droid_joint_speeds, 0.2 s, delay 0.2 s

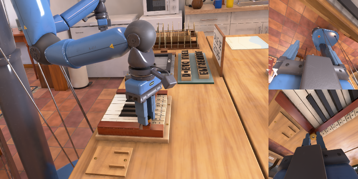R joints 37 0 105 0 -105 -167, 365 -426 953, 0 0 -100, 76 65 0, 23. L joints 21 -17 131 0 -114 -21, 300 300 1010, 0 0 -100, 0 -100 0, 94. Torso joints 830. Base. Camera 267 -950 1294, 12 89 -43, 98 -17 -9

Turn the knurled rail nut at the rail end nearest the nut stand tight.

[0.01, 0.00, 0.00, 0.02, 0.00, 2.09, 0.80, 0.00, 0.00, 0.00, 0.00, 0.00, 0.00, 0.00, 0.000, 0.000, 0.000, 0.00]
